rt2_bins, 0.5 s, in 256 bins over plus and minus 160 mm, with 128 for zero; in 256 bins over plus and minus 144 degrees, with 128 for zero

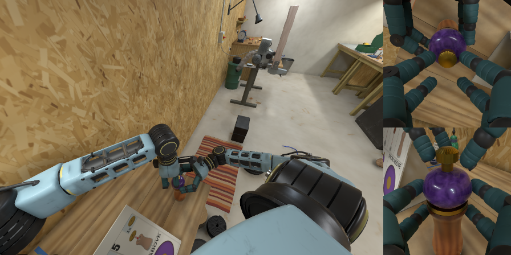R 337 -145 129, 7 99 -14, 100 -7 0, 49, tips 19 -32 131, 19 33 131, -19 29 130, -19 -30 131. L 347 -125 187, 0 -1 -100, -86 51 -1, 27, tips 19 22 131, 19 -21 131, -19 -21 131, -19 21 131. Base. Camera 120 -51 664, 59 -43 -68, -59 -81 0

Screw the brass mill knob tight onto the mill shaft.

0 128 128 128 128 128 128 177 128 128 128 128 128 128 128 128 128 128 128 128 113 125 128 128 128 184 197 128 126 128 128 130 128 128 129 128 128 126 128 128 128 128
